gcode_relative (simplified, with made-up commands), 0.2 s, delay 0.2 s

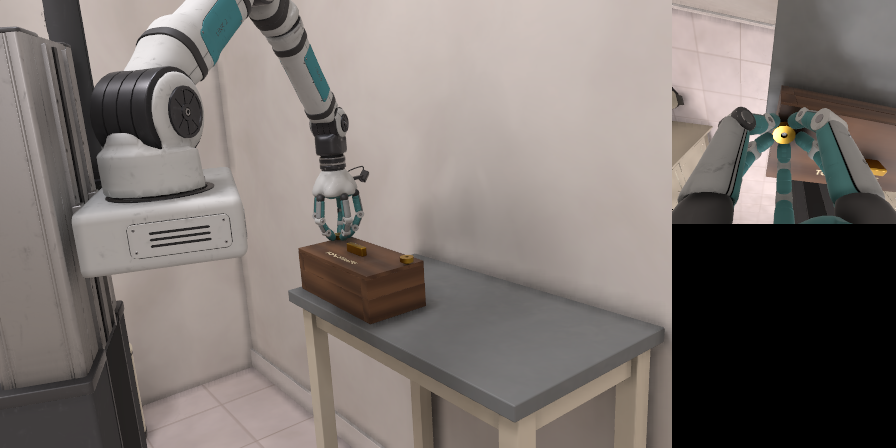R 400 478 116, 0 -1 -100, -39 -92 1, 27, tips 0 -22 147, 21 -7 147, 13 18 146, -12 17 146, -20 -6 145. Base. Camera 136 -840 463, 19 95 -24, 97 -21 -8

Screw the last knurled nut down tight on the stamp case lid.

G91 G1 X-0.3 Y-0.3 Z0.0 A0.1 B0.6 C22.0 S38.3
M100 (ring) -0.8 1.0 0.0
